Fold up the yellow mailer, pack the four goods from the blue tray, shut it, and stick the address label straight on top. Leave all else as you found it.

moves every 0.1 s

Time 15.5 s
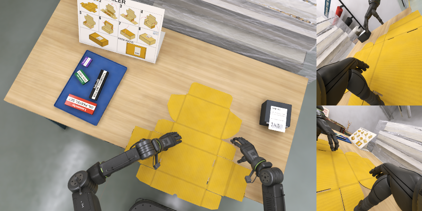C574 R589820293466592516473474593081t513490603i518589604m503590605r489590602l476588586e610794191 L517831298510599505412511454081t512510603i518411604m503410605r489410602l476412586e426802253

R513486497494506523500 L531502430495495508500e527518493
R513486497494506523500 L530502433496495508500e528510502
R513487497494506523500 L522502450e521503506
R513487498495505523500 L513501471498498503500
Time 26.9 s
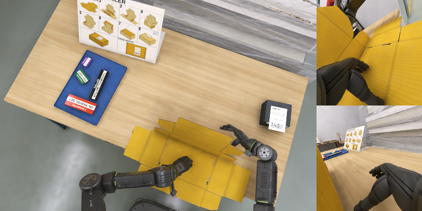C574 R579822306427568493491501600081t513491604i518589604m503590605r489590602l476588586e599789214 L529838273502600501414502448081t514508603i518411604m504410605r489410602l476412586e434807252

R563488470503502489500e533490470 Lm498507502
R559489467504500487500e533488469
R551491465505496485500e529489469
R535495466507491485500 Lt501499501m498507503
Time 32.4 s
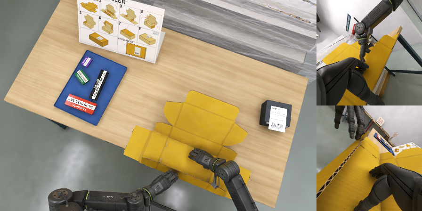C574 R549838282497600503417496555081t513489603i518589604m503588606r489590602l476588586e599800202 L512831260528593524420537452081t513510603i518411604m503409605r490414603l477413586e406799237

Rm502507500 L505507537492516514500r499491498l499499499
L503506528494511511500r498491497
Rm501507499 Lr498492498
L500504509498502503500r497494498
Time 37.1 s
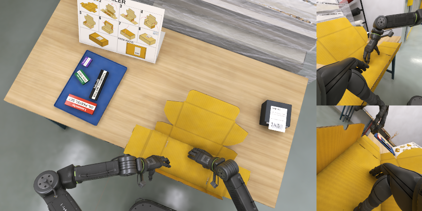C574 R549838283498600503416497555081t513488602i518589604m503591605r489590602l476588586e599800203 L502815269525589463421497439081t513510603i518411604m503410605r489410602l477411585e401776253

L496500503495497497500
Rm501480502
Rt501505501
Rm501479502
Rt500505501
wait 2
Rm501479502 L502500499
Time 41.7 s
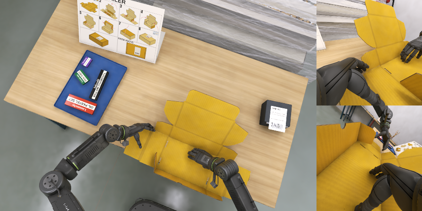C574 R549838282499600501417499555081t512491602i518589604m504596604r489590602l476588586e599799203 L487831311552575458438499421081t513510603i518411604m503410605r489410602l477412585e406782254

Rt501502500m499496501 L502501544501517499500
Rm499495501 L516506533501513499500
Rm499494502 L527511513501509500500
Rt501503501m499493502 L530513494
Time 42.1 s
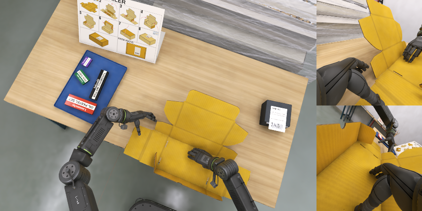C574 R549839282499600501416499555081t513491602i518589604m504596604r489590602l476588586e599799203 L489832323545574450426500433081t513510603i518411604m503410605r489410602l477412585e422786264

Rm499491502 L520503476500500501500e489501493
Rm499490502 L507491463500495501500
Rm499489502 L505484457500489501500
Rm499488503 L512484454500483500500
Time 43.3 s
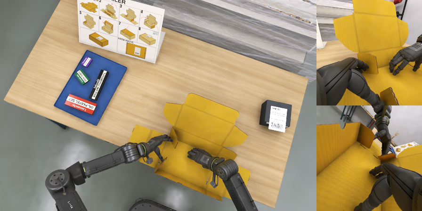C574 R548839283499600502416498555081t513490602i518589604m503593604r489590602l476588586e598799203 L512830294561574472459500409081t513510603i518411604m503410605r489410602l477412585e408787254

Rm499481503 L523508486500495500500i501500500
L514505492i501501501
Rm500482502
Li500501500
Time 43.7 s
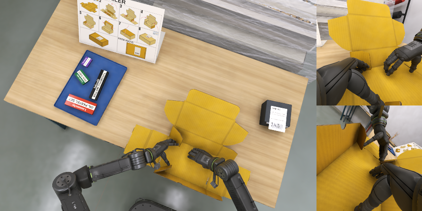C574 R548838282498600503416497554081t512490602i518589604m503588605r489590602l476588586e599799203 L517832291562574475463500407081t512510603i519412605m503410605r489410602l477412585e412793252

Rt503503501 Lt500501500
Rm499487502 Li499499499
Rm499488502
hold
Rm499489503
Rm499490503 Lt500501500e503513490
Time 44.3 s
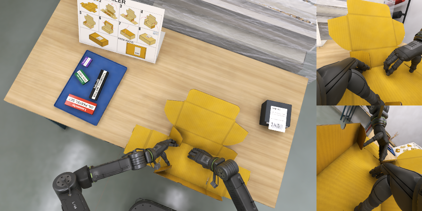C574 R548838282498600503416497554081t513490603i518589604m504587605r489590602l476588586e599800203 L518832291562574475463500407081t513510603i518415606m503411605r489410602l477412585e412793252

Le507524481
Rt503503500m498491502 L501500500m501499501e512534472
Rm498492502 Le516538468
Le521539466
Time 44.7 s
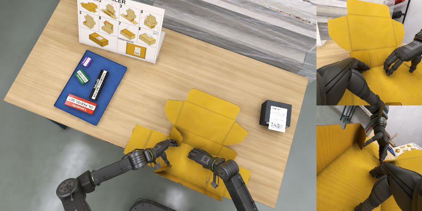C574 R549838282498600503416496554081t512490602i518589604m504587606r489590602l476588586e599799203 L518832291562574475462500407081t512511603i518415606m504410606r489410602l477412585e415801245

Rm498493502 Le525539464
Le522530471
Rm498493502 L500501500t501500500
Rm498494502 Lm500500499
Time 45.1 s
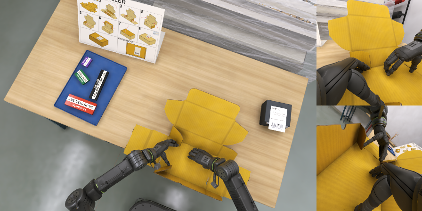C574 R549838282498600503416496554081t512491602i518589604m504588606r489590602l476588586e599799203 L518832291562574475463500407081t513511603i518415606m504410606r489410602l477412585e422811236

hold
Rt504502501
Rm498495502 Lm499499500
Lm499499500
Rm498496502
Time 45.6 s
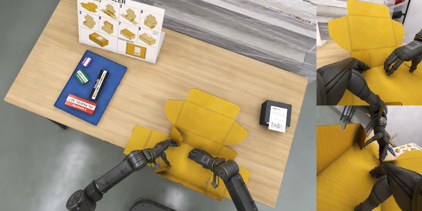C574 R549838282498600503416496554081t512491602i518589604m503587606r489590602l476588586e599799203 L518832291562574475463500407081t513510603i518415605m503411605r489410602l477412585e422812235

Rm498497502 L489499508
L472498519
Rm498497502 L455497530
Rm498497501 L446496536i500496499
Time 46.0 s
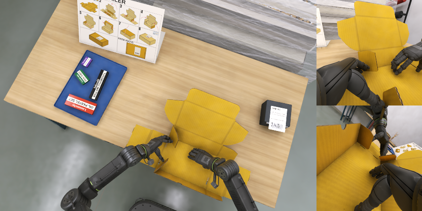C574 R549838282498600503416497554081t512491603i518589604m504588606r489590602l476588586e599799203 L509831296562574475463500407081t513510603i518415605m503410605r489410602l477412585e418809237

Rm498498501 L454496532
L471497520
Rt504502500m498499502
hold
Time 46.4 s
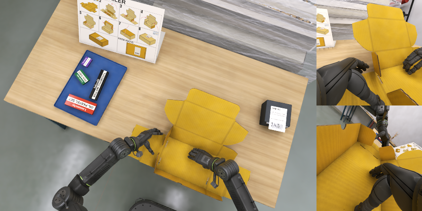C574 R549838282498600503416497554081t513491602i518589604m504588605r489590602l476588586e599799203 L499830303562574475463500407081t513511603i518411604m503410605r489410602l477412585e411803239

Rm498500502 L500500501
Lt499500500
Rm497500501
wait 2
Lt501496501i500502501m500503500r500502500l500501501
Rm497501501 Lt500492501m500509500r500507500l500507504
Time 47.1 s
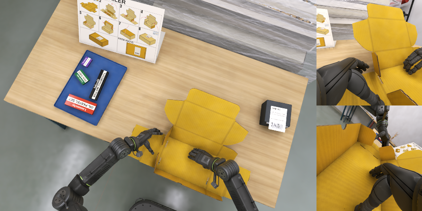C574 R549838282498600503416497554081t513492602i518589604m504588606r489590602l476588586e599799203 L499830303562574475463500407081t513509604i518412604m503412605r489412602l477412586e411803239

Li500501500
Li500499499r500506500
Li500497499
Rm497502500
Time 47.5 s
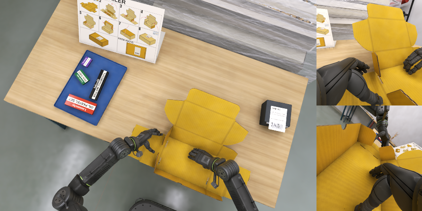C574 R549838282498600503416497554081t513492602i518589604m504588606r489590602l476588586e599799203 L499830303562574475463500407074t513503604i518413605m503419605r489419602l477418589e411803239

hold
Li500499499
hold
Rm497502501 Li500502500
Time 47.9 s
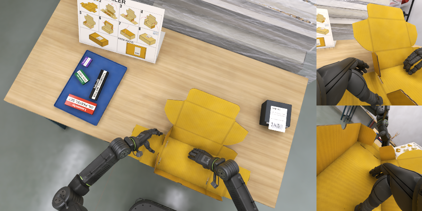C574 R549838282498600502416497554081t513492602i518589604m504589605r489590602l476588586e599799203 L499830303562574475463500407075t513503604i518411604m503419605r489419602l477419589e411803239

Rm497503501 Li500507501
Li500508501
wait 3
Rm497504501
L499501501
hold
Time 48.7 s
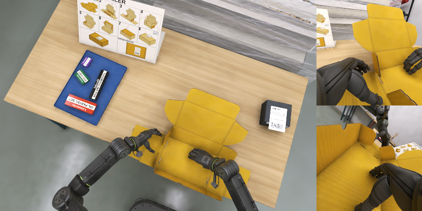C574 R549838282498600502416497554081t513492602i518589604m504589605r489590602l476588586e599799203 L499830303562574475463500407071t513503604i518419605m503419605r489419602l477419589e411803239

hold
L500501501
Rm496504500
hold
Rm496505500
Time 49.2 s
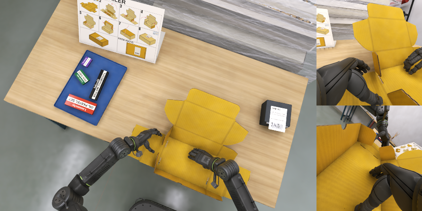C574 R549838282498600502416497554081t513492602i518589604m502590605r489590602l476588586e599799203 L499830303562574475463500407071t513503604i518419605m503419605r489419602l477419589e411803239

hold
Rm498503501 L502501504498499500500
L508503514491498500500
Rm499501501 L514505525483497500500
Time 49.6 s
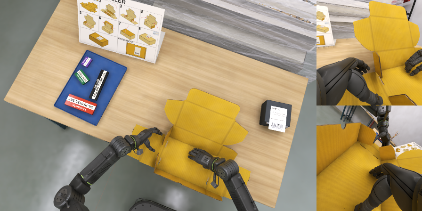C574 R549838282499600502416497554081t513492602i518589604m501592605r489590602l476588586e599799203 L500831305562573472464495407071t512503604i518420605m503419605r489419602l477419589e412803240

Rm500500501 L518506533478496500500
L522505534477495499500
L528504527479495500500
Rm500499500 L534503517484496500500
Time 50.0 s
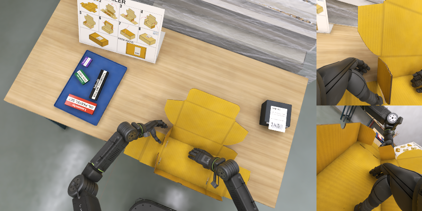C574 R549838282498600502416497555081t514492602i518589604m502592605r489590602l476588586e599799203 L507832315565564458468473409071t512503604i518420605m503419605r489419602l477419589e425803251

L537502503492498499500
Rm501498501 L534501493501499498500r500499500
L523501488510500495500l498499500
Rm501497501 L512501488517500493500t501499501r499497500
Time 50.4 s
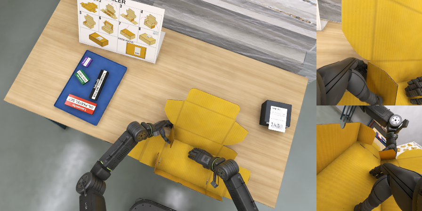C574 R549838282499600502416498555081t514491602i518589604m503592605r489590602l476588586e599799203 L517832314567562459468475409071t512503604i518419605m503419605r490419602l477418589e432805253

L502500489521500491500t501498501l498499500
Rm501496502 L498500490523500490500r500499500
L497500490524500490500t501498501r500501500l501500500
L497501490524500490500t501499500
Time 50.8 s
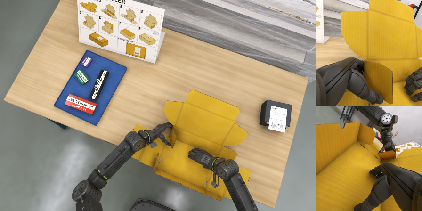C574 R549838283499600502416498555081t514491602i518589604m503592605r489590602l476588586e599799203 L517833311573563475467502406070t513501605i518419605m503419605r489418602l476418589e428809245

Rm501495502 L496502490524499490500i500500501
L497503490523500490500t499501498i500501501r500501500
Rm501494502 L497505491523500490500t499500499i500503502
L498508493522500491500
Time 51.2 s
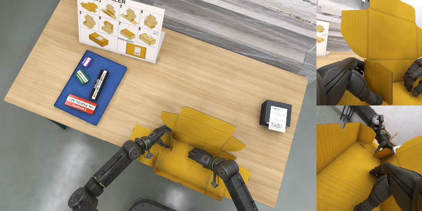C574 R549838283499600502416498555081t514491602i518589604m503592605r489590602l476588586e599799203 L516833309580559491468530410070t512501604i517419606m503419605r489419602l477418589e424812238

Rm502494502 L498514496518499493500t499500500i501504501
Rm502493502 L500517498514499495500t500503500i501503500
L500514499t498506499i501496498
L502511499t491509499i501493497
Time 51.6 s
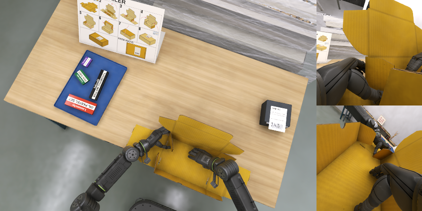C574 R549838282499600502417498555081t513491602i518589604m503592605r489590602l476588586e599799203 L515836309584555500471544415066t523498605i518419605m503419605r489419602l477418589e426815232

Rm502492502 Lt481512497i500493497
Lt476515496i499499500
Lt472515494i499504502
Rm503491502 Lt472514494i499508503
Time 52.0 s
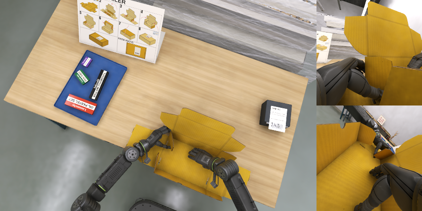C574 R549838282499600502417498555081t513491602i518589604m503592605r489590602l476588586e598799203 L515836309584554500472544415069t524498605i517416605m503419605r489419602l477418589e426815232

Lt473513494i499510502
Rm503490503 Lt472508495i500513502
Lt471503495i501513501
Lt472499496i502510501
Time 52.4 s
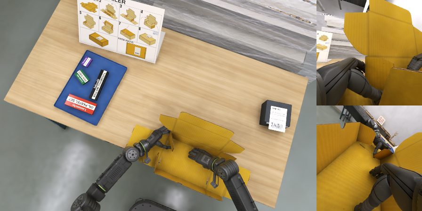C574 R549838282499600503417497555081t513491602i518589604m503592605r489590602l476588586e599799203 L515836309584554500472543414064t523499605i517426606m503419605r489419602l477418589e426815232

R501498498m503489502
R501480498 Lt481503499i500491499
R501462499 Lt481509499i500484497
R501446500t498498501m500499500e517473512 Lt481512498i499484497
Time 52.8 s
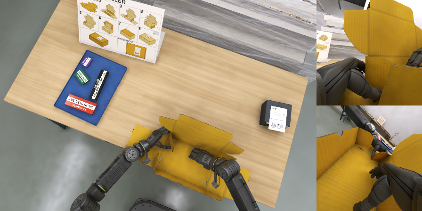C574 R549832282499600501417498555080t516493603i518589604m506581607r489590602l476588586e600798203 L515836309584554500472543414067t525497605i518417605m503419605r489419602l477418589e426815232

R503442497499502501500t497497501m498506499e521467510 Lt478517496i500493498
R506442493499504503500m498508498e527462505 Lt474520494i500503501
R511451485498510506500t498499500e528470492 Lt470519493i501509502
R516464477497515508500e528480478 Lt468516492
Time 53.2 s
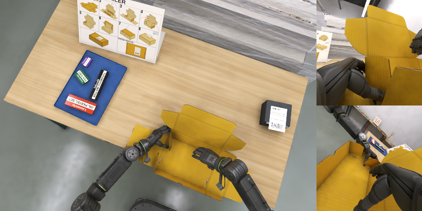C574 R551814279496600501420496560081t513489603i518589604m504589605r489590602l476588586e607787205 L515836309584554500472543414069t525500605i517416605m503419605r489419602l477418589e426815232

R520477472496519510500
R522487469496521512500
R523492469496522512500 Lt466512492
R523495468496522512500e518500450 Lt466507493
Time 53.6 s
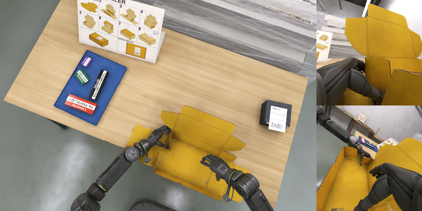C574 R558809270483599499437490577081t513489603i518589604m504589605r489590602l476588586e616785193 L515836309584554500473543414069t524500605i517418605m503419605r489419602l477418589e426815232

R523497469496522512500e516498449
R521498470496522512500
R520501472495521513500
R518504474495521513500
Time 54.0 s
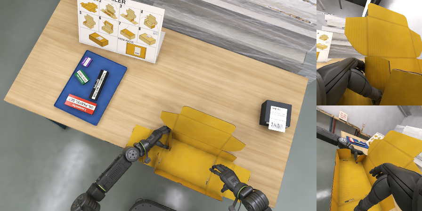C574 R564808260469595501460486591081t513489603i518589604m504590605r489590602l476588586e621784176 L515836309584554500473543414069t523499605i517417605m503419605r489419602l477418589e426815232

R516508475495521513500
R514510477495521513500
R512512479495521513500
R511514480495521513500
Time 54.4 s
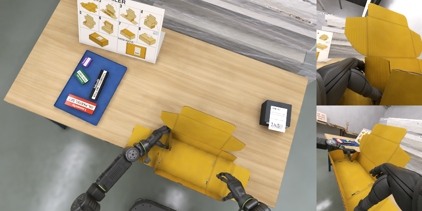C574 R568811253456590505484487598081t513489603i518589604m504590605r489590602l476588586e623779162 L515836309584554500473543414069t523499605i516417605m503419605r489419602l477418589e426815232

R510516481495521513500
R509518481495521513500
R508521484495521513500
R506526487495521513500
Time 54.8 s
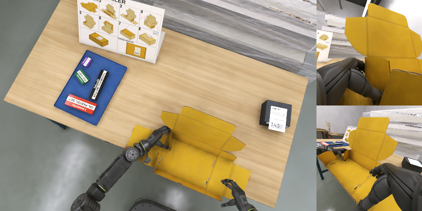C574 R571817247446583512510492599081t513489603i518589604m504590605r489590602l476588586e624773152 L515836309584554500473543414069t523499605i516417605m503419605r489419602l477418589e426815232

R502534496496519513500
R497543507496515512500
R497541520497511510500
R501531531497507508500
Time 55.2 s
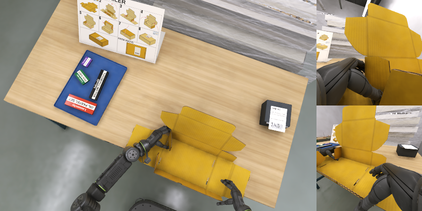C574 R571829249437576518526498596081t513489603i518589604m504590605r489590602l476588586e620781150 L515836309584554500473543414069t523499605i516417605m503419605r489419602l477418589e426815232

R502516541
R501502548499502502500
R490494550
R476492546500501500500
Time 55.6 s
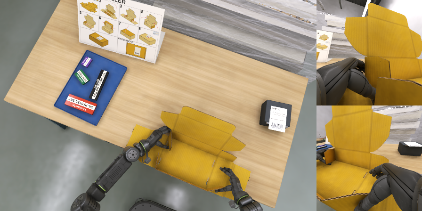C574 R570830264435574519529500596081t512489603i518589604m504590605r489590602l476588586e616792161 L515836309584554500473543414069t523499605i516417605m503419605r489419602l477418589e426815232

R461497535500504499500
R451505523500508499500t502501500
R456508512500510500500
R471507505t503501501
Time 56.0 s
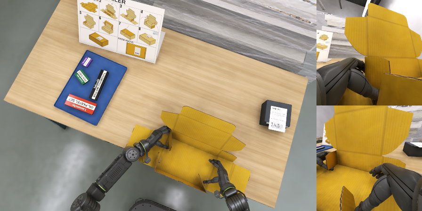C574 R557831271437574523535501594081t511490603i518589604m504590605r489590602l476588586e607804170 L515836309584554500473542414069t523499605i516417605m503419605r489419602l477418589e426815232

R497503499500502500500t503501501
R523501495500496500500
R542499491500493500500t502500500
R553499489500491500500
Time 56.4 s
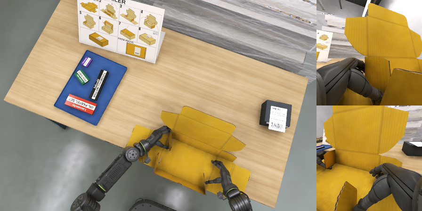C574 R563832269436574521532501595081t514490604i518589604m504590605r489590602l476588586e609802168 L515836309584554500473543414069t523499605i516417605m503419605r489419602l477418589e426815232

R556498488500490500500t500499500
R558498488500490500500t498499500
R558498493500488500500
R558497500500484500500
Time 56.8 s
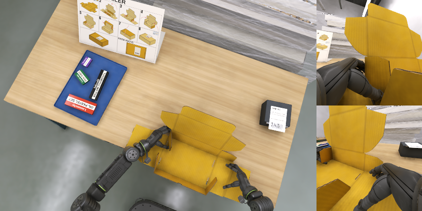C574 R581832266434575512520501598081t513489603i518589604m504590605r489590602l476588586e619789165 L515836309584554500473543414069t523499605i516417605m503419605r489419602l477418589e426815232

R553496511501481500500
R548496520501480500500
R535497528501482501500
R520500535501485500500
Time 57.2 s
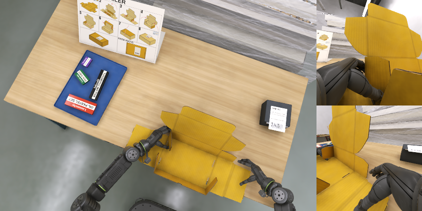C574 R596831271433574499499501600081t513489603i518589604m504590605r489590602l476588586e618789174 L515836309584554500473543414069t523499605i516417605m503419605r489419602l477418589e426815232

R499503532501489500500
R478505523500493500500
R468504502500498499500
R466499480500502499500
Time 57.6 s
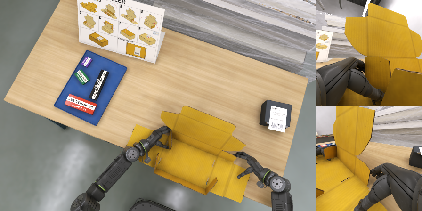C574 R591832277433574494492500600081t513489603i518589604m504590605r489590602l476588586e614792185 L515836309584554500472542414069t524499605i517417605m503419605r489419602l477418589e426815232

R466496469500509499500
R462494470500515500500
R457495479500520500500
R453496489500522501500
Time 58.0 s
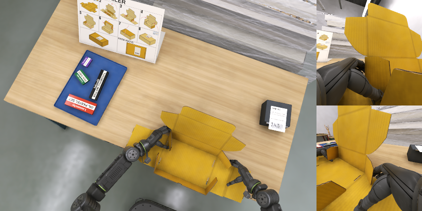C574 R579831269435575505509501600081t513489603i517590604m504590605r489590602l476588586e618789172 L515836309584554500473543414069t523499605i517417605m503419605r489419602l477418589e426815232

R452497497500521501500
R453498503501519502500
R457500508501516502500
R461502511501513501500i501499500
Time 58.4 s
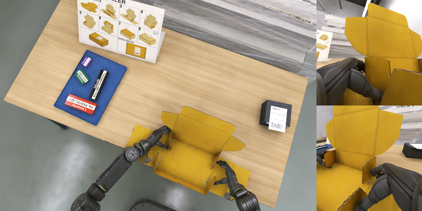C574 R565830270436574519529500596081t512489603i517590604m504590605r489590602l476588586e615794169 L515836309584554500473543414069t523499605i517417605m503419605r489419602l477418589e426815232

R464504513500510500500
R465506514500508500500i502499500
R472505512500506500500i502500500e477522513
R482504508
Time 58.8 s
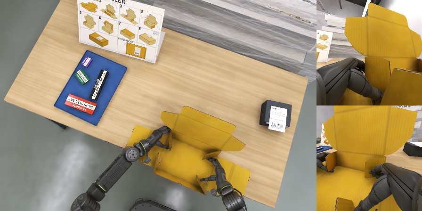C574 R555832273438574525537500593081t512489603i518588604m504590605r489590602l476588586e606804173 L515836309584554500473543414069t523499605i517417605m503419605r489419602l477418589e426815232

Rt502501500
hold
Rt502500500i500501500
hold
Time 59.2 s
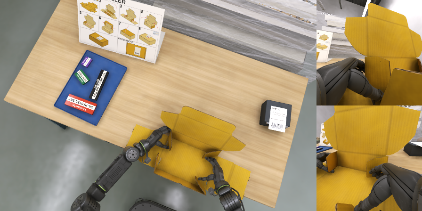C574 R553832274438574525538500593081t513490603i519588604m504590605r489590602l476588586e605805174 L515836309584554500473543414069t523499605i517417605m503419605r489419602l477418589e426815232

Rt501499500i500501499
hold
R500501501i499500499
R500501502i499499500
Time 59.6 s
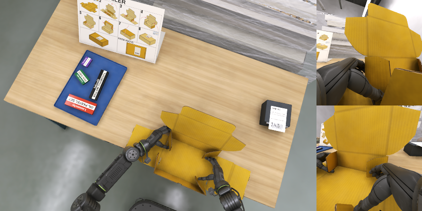C574 R553832274438574525538500593081t513490603i518588604m504590605r489590602l476588586e605805174 L515836309584554500473543414069t523499605i517417605m503419605r489419602l477418589e426815232

Rt500499499i499496502
Rt500499499i499494502
hold
Rt501499499
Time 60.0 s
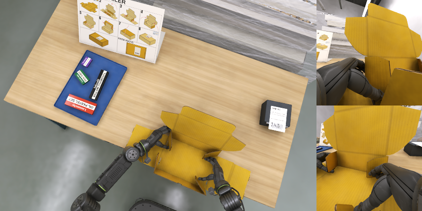C574 R554832274438574525538500593081t513490603i517582606m503589605r489590602l476588586e605805174 L515836309584554500473543414069t523499605i517417605m503419605r489419602l477418589e426815232

Rt501500500i500502500
Rt501502501i501506499
Rt500503501i501506498
Rt500504501i501506498
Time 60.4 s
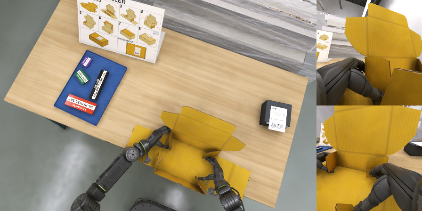C574 R553832274438574525537500593081t514492603i518586605m504589605r489590602l476588586e605805174 L515836309584554500473543414069t523499605i517417605m503419605r489419602l477418589e426815232

Rt500503501i500505498
Rt500502501
Ri500503499
Rt500501500
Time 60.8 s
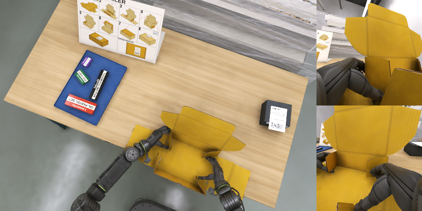C574 R553832274438574525537500593081t513494604i518590604m503589605r489590602l476588586e605805174 L515836309584554500473543414069t523499605i517417605m503419605r489419602l477418589e426815232

R505500500
R523499496t500499499
R544497492i500500499
R560496489i500499500
